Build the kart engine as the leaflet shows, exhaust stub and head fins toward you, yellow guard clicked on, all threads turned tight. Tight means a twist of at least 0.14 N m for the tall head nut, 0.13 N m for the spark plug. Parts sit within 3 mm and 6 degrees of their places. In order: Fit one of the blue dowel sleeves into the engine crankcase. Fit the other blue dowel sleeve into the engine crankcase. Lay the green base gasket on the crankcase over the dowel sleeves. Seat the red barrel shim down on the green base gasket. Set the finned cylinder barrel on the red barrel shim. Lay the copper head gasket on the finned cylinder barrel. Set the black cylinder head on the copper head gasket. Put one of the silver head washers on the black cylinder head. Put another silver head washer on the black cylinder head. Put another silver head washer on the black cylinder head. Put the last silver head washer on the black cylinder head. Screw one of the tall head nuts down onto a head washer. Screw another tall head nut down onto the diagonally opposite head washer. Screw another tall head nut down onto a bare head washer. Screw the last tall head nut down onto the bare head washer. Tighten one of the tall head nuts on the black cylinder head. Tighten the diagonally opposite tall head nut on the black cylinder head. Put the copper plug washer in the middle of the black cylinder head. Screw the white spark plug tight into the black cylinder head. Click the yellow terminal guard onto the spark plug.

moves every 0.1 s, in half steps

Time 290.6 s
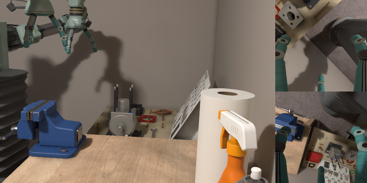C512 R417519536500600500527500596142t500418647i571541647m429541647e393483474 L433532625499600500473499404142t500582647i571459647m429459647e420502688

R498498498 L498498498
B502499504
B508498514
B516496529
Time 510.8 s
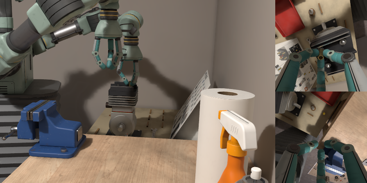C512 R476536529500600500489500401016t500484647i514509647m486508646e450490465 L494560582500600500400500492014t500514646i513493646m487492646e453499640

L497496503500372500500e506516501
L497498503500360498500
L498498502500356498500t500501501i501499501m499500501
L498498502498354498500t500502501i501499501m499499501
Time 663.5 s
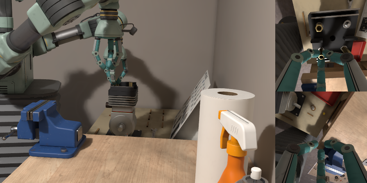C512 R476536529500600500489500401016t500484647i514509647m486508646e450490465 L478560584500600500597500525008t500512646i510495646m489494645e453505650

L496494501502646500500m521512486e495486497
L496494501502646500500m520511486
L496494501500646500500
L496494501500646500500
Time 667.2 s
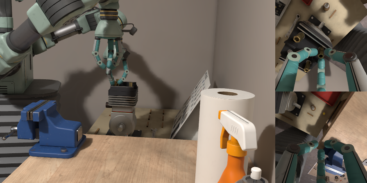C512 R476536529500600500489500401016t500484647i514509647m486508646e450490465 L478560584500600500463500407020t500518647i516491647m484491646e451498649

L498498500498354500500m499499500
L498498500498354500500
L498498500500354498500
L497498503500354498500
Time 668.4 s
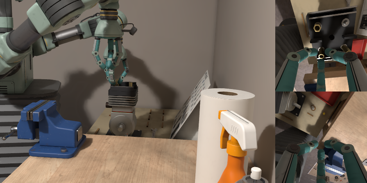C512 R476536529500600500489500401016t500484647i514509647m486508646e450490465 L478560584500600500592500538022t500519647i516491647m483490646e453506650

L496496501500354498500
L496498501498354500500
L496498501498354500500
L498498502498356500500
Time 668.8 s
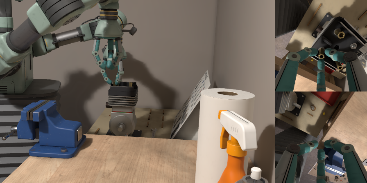C512 R476536529500600500489500401016t500484647i514509647m486508646e450490465 L478560584500600500539500592022t500519647i516491647m483490646e455510649

L498498502500378500500
L498498500500420500500
hold
hold
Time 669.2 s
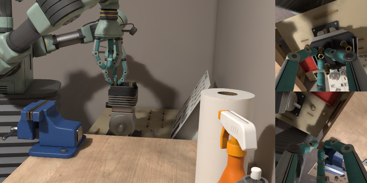C512 R476536529500600500489500401016t500484647i514509647m486508646e450490465 L478560584500600500487500599022t500519647i516491647m483490646e455512649

hold
hold
L497498503500502498500t500496500i496502500m503502500
L497498503500508498500t500495500m504502500
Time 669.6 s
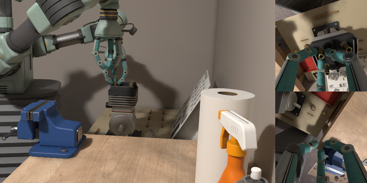C512 R476536529500600500489500401016t500484647i514509647m486508646e450490465 L478560584500600500485500599018t500517647i514492647m485491646e455512649

L497498503500522498500t500495500i495503500
L498498502500540500500t500496500m504502500
L498498502500574500500t500499499i498501499m501501499
L498498502500604500500t500492495i489506493m510506494
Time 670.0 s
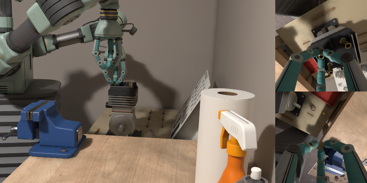C512 R476536529500600500489500401016t500484647i514509647m486508646e450490465 L478560584500600500510500600012t500514646i511493647m487493646e455511649

L498498502500628500500t500484491i481512486m519511487
L498496500500640500500t500481489i477514483m523513484
L498496500502644500500t500479487i474515479m526514481
L496496501502646500500t500479487i474515479e495480497
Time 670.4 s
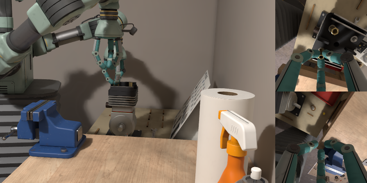C512 R476536529500600500489500401016t500484647i514509647m486508646e450490465 L478560584500600500574500568007t500511645i510495645m490494645e454508650

L496494501502646500500
L496494501500646500500i474515480
L496494501500646500500m524515482
L496494501500646500500
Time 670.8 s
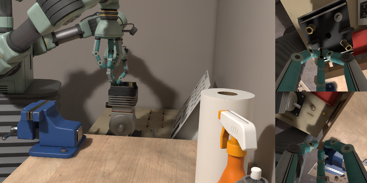C512 R476536529500600500489500401016t500484647i514509647m486508646e450490465 L479560584500600500600500496007t500511645i510495645m490494645e453504650

L496494501502646500500
L496494501502646500500
L496494501502646500500
L496494501500646500500
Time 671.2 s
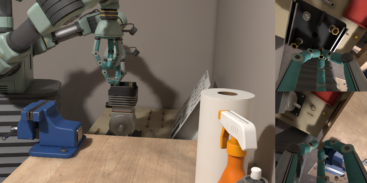C512 R476536529500600500489500401016t500484647i514509647m486508646e450490464 L479560584501600500568500427007t500511645i510495645m490494645e452501649

L496494501500646502500t500480488i474514481m523514483
L496494501500646502500
L496494501500646500500
L495494503500644500500
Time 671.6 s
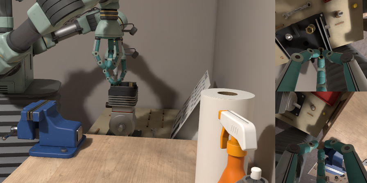C512 R476536529500600500489500401016t500484647i514509647m486508646e450490464 L479560584500600500497500400007t500511645i510495646m490494645e451498649

L495494503500646500500
L495494503502646500500t500481489i475514481m522514484
L497494503502646500500
L497494503502646500500
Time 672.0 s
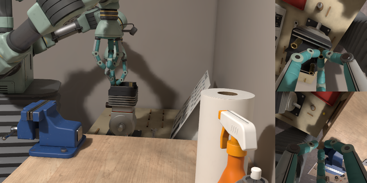C512 R476536528500600500489500401016t500484647i514509647m486508646e450490464 L479560584500600500428500431007t500511645i510495646m490494645e450496648

L497494503500646500500t500482489i476513482m521514484e500498498
L497494503500646500500
L497494503500644500500t500483490i477513483m520514485
L497494503502638500500
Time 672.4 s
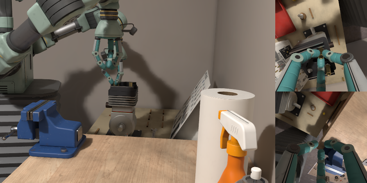C512 R476536528500600500489500401016t500484647i514509647m486508646e450490465 L478560584500600499400500501007t500511645i510495646m490494645e450496648

L497494503502602500500
hold
hold
L497494503500508500500
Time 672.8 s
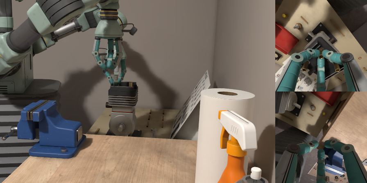C512 R476536528500600500489500401016t500484647i514509647m486508646e450490465 L478560584500600500407500536007t500511645i510495646m490494645e449495648

hold
hold
hold
L497494503500496500500t500491496i488507493m511507494
L497494503500490500500t500499500i499500500m501500500
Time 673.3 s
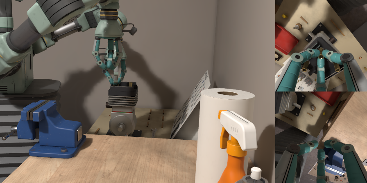C512 R476536528500600500489500401016t500484647i514509647m486508646e450490465 L478560584500600500407500536008t500512646i510494646m490493646e449495648

L497494503500478500500t500501500i501499500m499499500
L497496503500460500500t500502499i502499499m498499499
L497496503500428500500t500504499i502499499m497499499
L498498500500396500500t500503500
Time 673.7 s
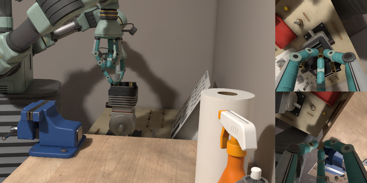C512 R476536529500600500489500401016t500484647i514509647m486508646e450490465 L478560584500600500401500512015t500515645i514493646m487492645e449495648

L498498500498372498500i501499500m499500500
L498498500498360498500
L497498503498356498500i501499500
L497498503500354500500t500501500i502499500m499500501
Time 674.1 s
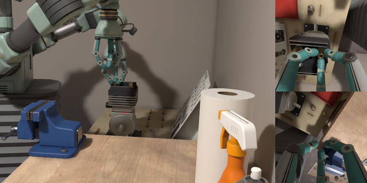C512 R476536529500600500489500401016t500484647i514509647m486508646e450490465 L478560584500600500418500443017t500516646i514492646m486492645e450496648

L497498503500354500500t500502500m498499501
L498498500500354500500t500502501m498499501e508520500
L498498500498354498500t500502501i501499501m498499501
L496498501498354498500
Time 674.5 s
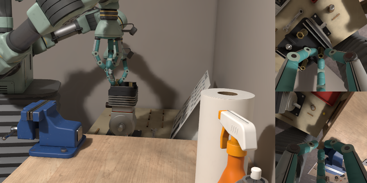C512 R476536528500600500489500401016t500484647i514509647m486508646e450490465 L478560584500600500482500402021t500519647i516491646m484491646e451498649

L497498503498354498500
L497498503500354500500
L498498502500354500500
L498498500500354500500
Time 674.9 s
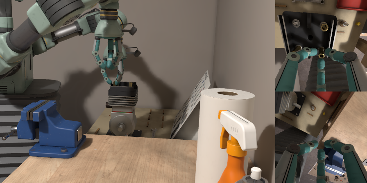C512 R476536529500600500489500401016t500484647i514509647m486508646e450490465 L478560584500600500557500418022t500519647i517490647m484491647e451500649

L496498501500354498500
L496498501500354498500
L497498503498354498500
L498496502498354498500
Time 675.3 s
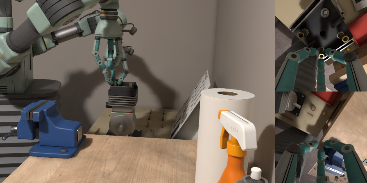C512 R476536528500600500489500401016t500484647i514509647m486508646e450490465 L478560584501600500598499481022t500519647i517490647m484491647e452502649

L498496500498356500500
L498498500498356500500e510526498
L498498500498354500500
L496498501500354500500
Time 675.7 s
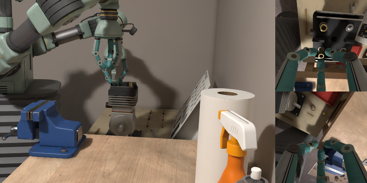C512 R476536529500600500489500401016t500484647i514509647m486508646e450490465 L478560584500600499583500555022t500519647i517490647m484491647e453506650

L497498503500354500500
L497498503500354500500
L496498501500354498500
L498498500498362498500e510534498
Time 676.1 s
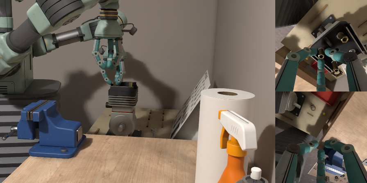C512 R476536529500600500489500401016t500484647i514509647m486508646e450490465 L478560584500600500520500598022t500519647i517490647m484491647e454509650

L498496500500398498500
L498498502498440500500
hold
hold
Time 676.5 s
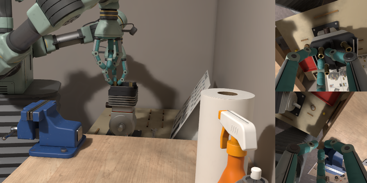C512 R476536529500600500489500401016t500484647i514509647m486508646e450490465 L478560584500600500485500599022t500519647i517490647m484491647e455512649

L497498503500498500500
hold
hold
L496498501500504500500t500495500i495503500m504503500
L496498501500510500500
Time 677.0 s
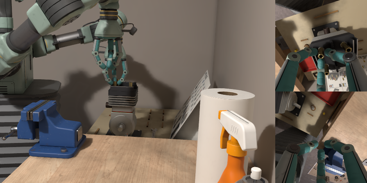C512 R476536529500600500489500401016t500484647i514509647m486508646e450490465 L478560584500600500485500599018t500516647i515492647m485492647e455512649

L496498501500522500500t500495500i495503500m505503500
L498498500500540500500t500497499i495503498m504502498
L498498500502572500500t500490495i487507492m513507492
L498498500502604500500t500487493i484509489m517509489
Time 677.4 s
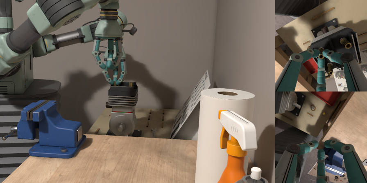C512 R476536529500600500489500401016t500484647i514509647m486508646e450490465 L478560584500600500509500600009t500512646i510494646m489494646e455511649

L496498501502628500500i486508491m515508491
L497496503500640500500i485509491m516509491
L497496503500644500500t500486492i483509489m518510489
L497496503500646502500t500484491i481511487m520511487
